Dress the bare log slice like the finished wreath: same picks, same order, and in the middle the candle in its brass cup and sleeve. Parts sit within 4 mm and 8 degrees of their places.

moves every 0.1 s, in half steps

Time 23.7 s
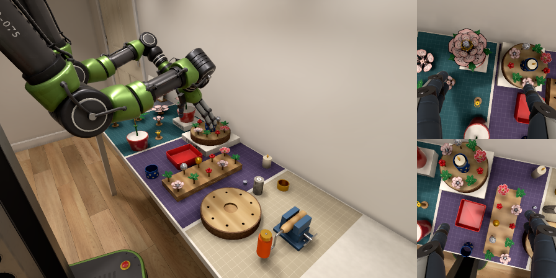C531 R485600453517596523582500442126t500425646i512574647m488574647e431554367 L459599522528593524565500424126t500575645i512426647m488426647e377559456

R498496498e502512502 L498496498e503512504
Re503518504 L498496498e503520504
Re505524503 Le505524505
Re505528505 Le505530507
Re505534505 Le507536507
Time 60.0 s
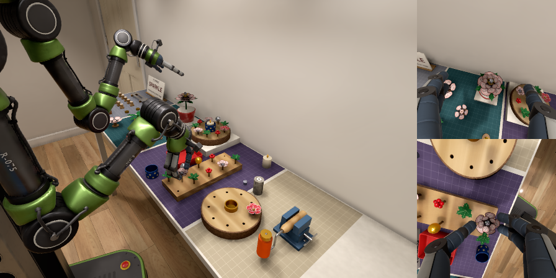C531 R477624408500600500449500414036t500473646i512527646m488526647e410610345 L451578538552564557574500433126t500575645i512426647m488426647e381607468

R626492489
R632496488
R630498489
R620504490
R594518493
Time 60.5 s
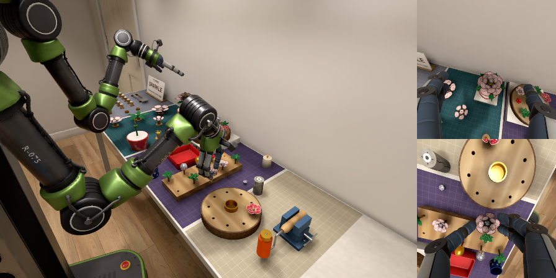C531 R502624407499600500449500414036t500473646i512527646m488526647e427608353 L452578538552564557574500433126t500575645i512426647m488426647e381607468

R566534493
R538544496
R517546495
R506532497
R500518498
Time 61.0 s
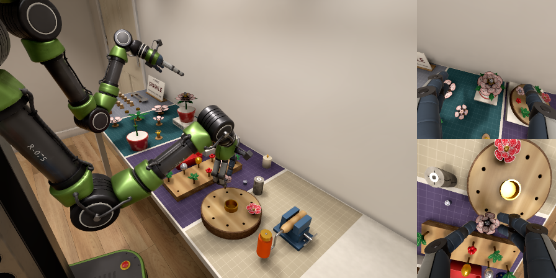C531 R511631406500600500449500414036t500473646i512527646m488526647e430607354 L451578537552564557574500433126t500575645i512426647m488426647e381607468

hold
hold
hold
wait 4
R505500495
R511502492
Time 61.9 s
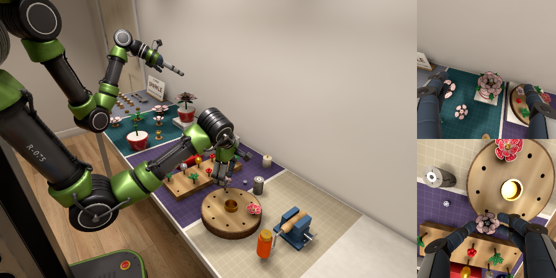C531 R511632406500600500449500414036t500473646i512527646m488526647e430607354 L451578538552564557574500433126t500575645i512426647m488426647e381607468

R511506492
R505510495
R501516496
R500522498
R500526498
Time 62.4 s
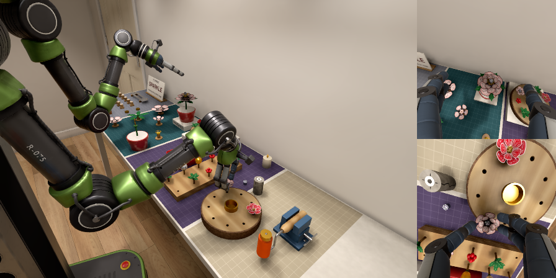C531 R513635406500600500449500414036t500473646i512527646m488526647e430607354 L452578537552564557574500433126t500575645i512426647m488426647e381607468

R498526498
R498520498
hold
hold
hold
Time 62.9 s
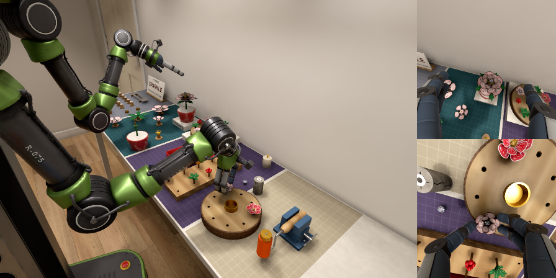C531 R512638406500600500449500414036t500473646i512527646m488526647e429607353 L451578537552564557574500433126t500575645i512426647m488426647e381607468

hold
Rt500502500i500498500m500498500
Rt500499500i500499500m500499500
Rt500499500i500502500m500502500
Rt500497500i500503500m500503500
Ri500503500m500503500
Rt500498500
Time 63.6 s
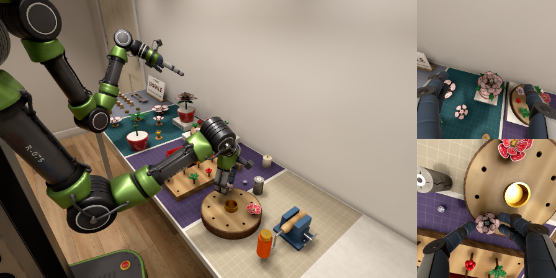C531 R512639406500600500449500414041t500471646i512529647m488529647e429607353 L452578537552564557574500433126t500575645i512426647m488426647e381607468

Ri500501500
Ri500499500
hold
Ri500499500
hold
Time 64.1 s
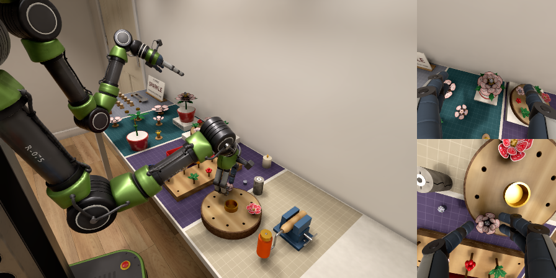C531 R512639406500600500449500414042t500470646i512529647m488529647e429607353 L451578537552564557574500433126t500575645i512426647m488426647e381607468

hold
hold
hold
hold
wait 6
R500478498 L511506482496500503500t500491500i500509500m500509500
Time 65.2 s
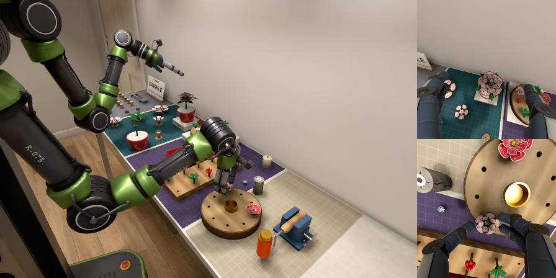C531 R512638406500600500449500414042t500470646i512529647m488529647e429607353 L452578537552564557574500433126t500575646i512426647m488426647e381607468

R499454496 L525514466493498505500t500488500i500512500m500512500
R503426491 L547526440487498510500t500489500i500511500m500511500
R505414483500500498500 L564534419484496513500t500489500i500511500m500511500
R514422459496494490500 L575542402480496515500t500489500i500511500m500511500
R521440434492490479500 L582546393477496518500t500489500i500511500m500511500
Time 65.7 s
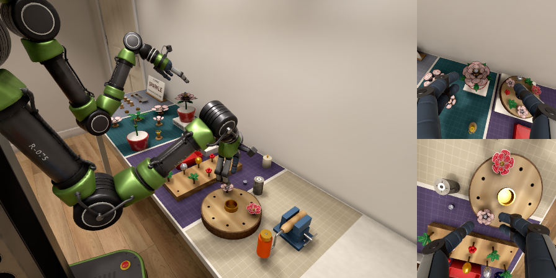C531 R514625402503600499450501414042t500470646i512529647m488529647e432606354 L462585524545573551576499434092t500555646i512446647m488446647e384607464

R532458401489484469500 L585550391477496518500t500489500i500511500m500511500
R539470380488482462500 L587550388475496518500t500489497i500511496m500511496
R545474367485480458500 L587550388477494518500t500489493i500511492m500511492
R546476361485480456500 L587548388475496518500t500488486i500513485m500513485
R548478358485480456500 L587550388475496518500t500492495i500502500m500502500
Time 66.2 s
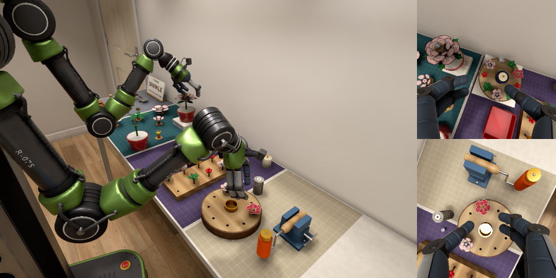C531 R523619378530595493462505408042t500470646i512529647m488529647e427608348 L480595503533586539578498437054t500537636i512465636m488465636e392606460

R548478358485480456500 L587550390475496518500t500487497i500508499m500508499
R548478358485480456500 L587550390477496518500t500497494i500503494m500503494
R548478358483480456500 L587550390477496518500t500493497i500507496m500507496
R548478358483480456500 L587552388477496518500t500486494i500511496m500511496
R548478358485480456500 L587552390475494518500t500502500i500498500m500498500
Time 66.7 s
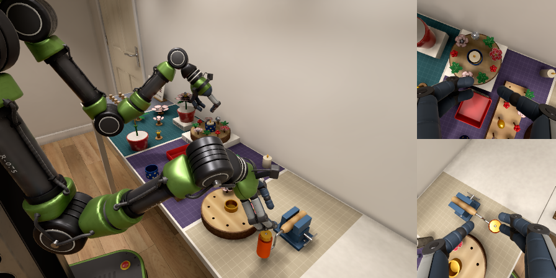C531 R534615350557581490477504403042t500470646i512529647m488529647e421609342 L497606481520595525580499440031t500523631i512474634m488474634e403603457

R546480363485480456500 L587552390475494518500t500507497i500496496m500496496
R544480371485482458500 L587550390475494518500
R535482393488486465500 L588552392475496518500
R527486418490490473500 L584552395475496518500
R514490451 L574558407474496516500t500501500
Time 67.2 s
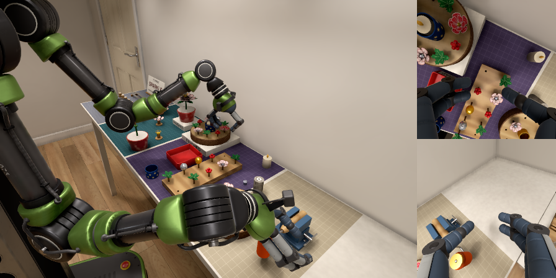C531 R542611328576564491488501401042t500470646i512529647m488529647e421609338 L515617459506599509582500443047t500532629i512468630m488468630e417597453

R506494477 L562564421478496514500
L547578440485498509500
L534588458
L520584472496500501500
L508570487
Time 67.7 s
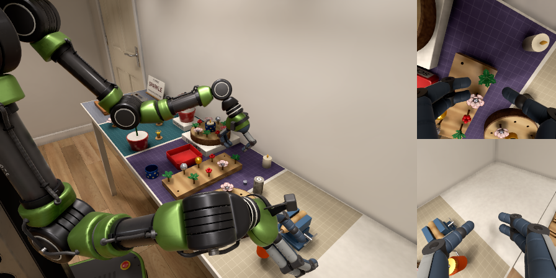C531 R543611326577563491489500401042t500470646i512529647m488529647e422609337 L523633448500600500583500445047t500533629i512468630m488468630e424592450

L501546496
hold
hold
hold
hold
L498498500
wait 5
R496498503 L496498503
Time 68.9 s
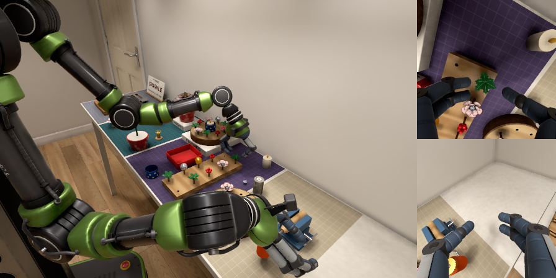C531 R543611326577563491489500401042t500470646i512529647m488529647e422609337 L524637448500600500583500445047t500533629i512468630m488468630e423593450

R497498505
hold
L498498502
hold
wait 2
L498512502
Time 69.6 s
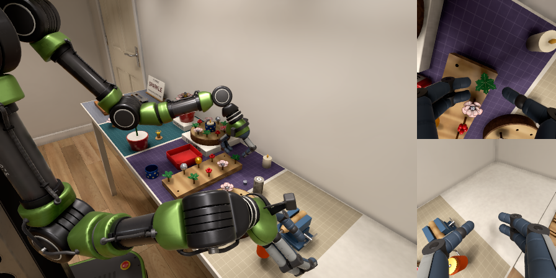C531 R543611327577563491489500401042t500470646i512529647m488529647e421609337 L524637448500600500583500445047t500533629i512468630m488468630e423593450

L498526502
L498538502
L498542502
L498538500
L496532501
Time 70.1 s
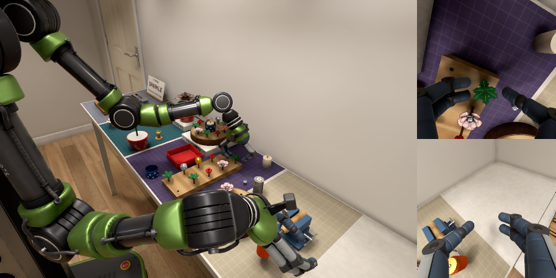C531 R543611327577563491489500401042t500470646i512529647m488529647e421609337 L524644448500600500583500445047t500533629i512468630m488468630e423593450

L496520501
hold
hold
Lt500496500i500504500m500504500
Lt500495500i500505500m500505500
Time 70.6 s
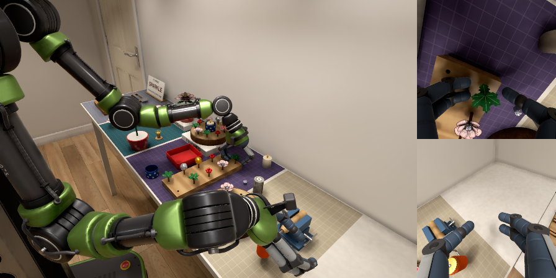C531 R543611327577563491489500401042t500470646i512529647m488529647e421609337 L524647448500600500583500445046t500532629i512469630m488469630e423593450

Li500505500m500505500
Lt500495500i500505500m500505500
Lt500495500i500505500m500505500
Lt500495500i500505500m500505500
Lt500495500i500505500m500505500
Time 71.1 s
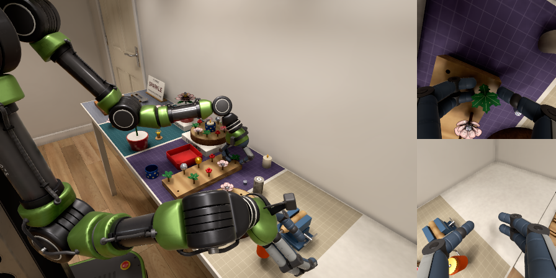C531 R543611327577563491489500401042t500470646i512529647m488529647e421609337 L524647448500600500583500445031t500525629i512476630m488476630e422593450

Lt500495500i500505500m500505500
Lt500495500i500505500m500505500
Lt500495500i500505500m500505500
Lt500495500i500505500m500505500
Lt500495500i500505500m500505500
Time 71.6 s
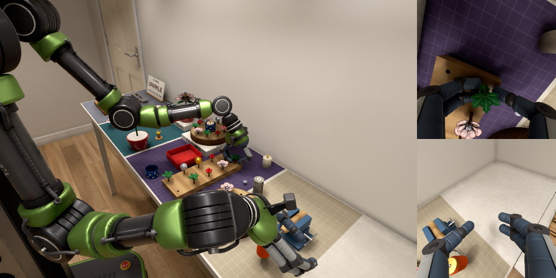C531 R543611327577563491489500401042t500470646i512529647m488529647e421609337 L524647448500600500583500445015t500516629i512484630m488484630e422593450

Lt500495500i500505500m500505500
Lt500496500i500505500m500505500
Lt500499500i500501500m500501500
Lt500499500i500502500m500502500
Lt500498499
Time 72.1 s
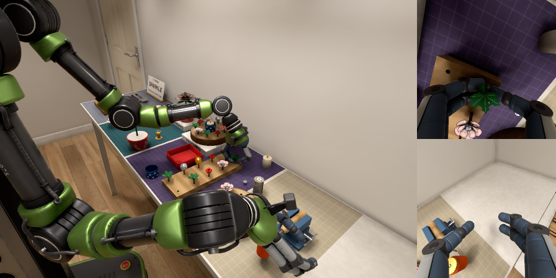C531 R543611327577563491489500401042t500470646i512529647m488529647e421609337 L524647448500600500583500445005t500512629i512489630m488489630e423593450

Lt500500501i500500501m500500501
Lt500498499i500501499m500501499
Lt500500501i500501500m500501500
hold
hold
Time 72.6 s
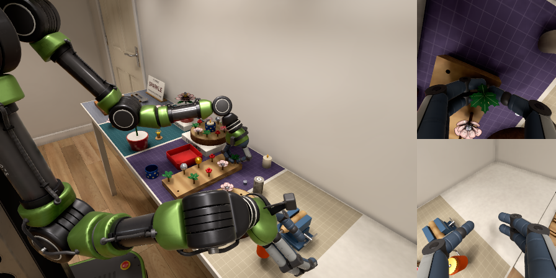C531 R543611327577563491489500401042t500470646i512529647m488529647e421609337 L524647448500600500583500445003t500511630i512491630m488491630e423593450

hold
L498490500
L498478500
L498456500
L498440498
